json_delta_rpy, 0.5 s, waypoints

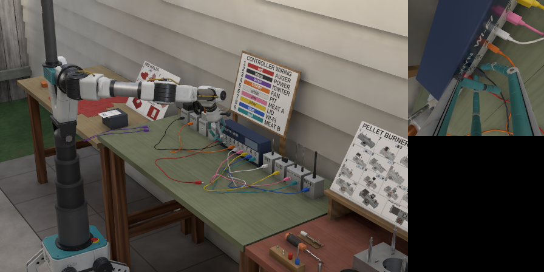R 734 -283 53, 39 4 -92, -92 -8 -39, 49, tips 0 53 154, 17 11 200, -17 10 200. Base. Camera -788 -2753 1330, 45 80 -40, 87 -50 0

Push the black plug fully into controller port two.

{"arm": {"position": {"x": -23.5, "y": -0.8, "z": -4.9}, "rotation": {"roll": 0.0, "pitch": -1.8, "yaw": -0.9}, "thumb": {"thumb_x": 0.0, "thumb_y": -0.1, "thumb_z": 0.0}, "index": {"index_x": 0.2, "index_y": 0.0, "index_z": -0.1}, "middle": {"middle_x": -0.1, "middle_y": 0.3, "middle_z": 0.1}}, "base": {"forward": -0.1, "left": 0.1, "turn_left": 0.0}}
